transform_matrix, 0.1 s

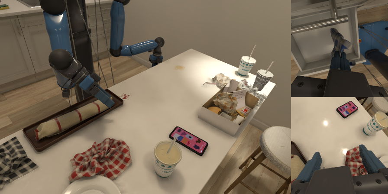R 580 -300 1073, 61 42 -67, 78 -46 42, 94. L 265 393 797, 2 -14 -99, -38 -92 12, 4. Base. Camera 1043 -650 1560, -49 61 -63, 73 67 9
right matrix: 0.131 0.780 0.612 0.580 0.782 -0.461 0.420 -0.300 0.609 0.423 -0.670 1.073; gripper: 0.094
left matrix: 0.926 -0.378 0.022 0.265 -0.372 -0.918 -0.136 0.393 0.071 0.118 -0.990 0.797; gripper: 0.004
base: 0.000 0.000 0.000

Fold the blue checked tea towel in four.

left matrix: 0.924 -0.381 0.022 0.266 -0.375 -0.917 -0.140 0.391 0.073 0.121 -0.990 0.798; gripper: 0.002
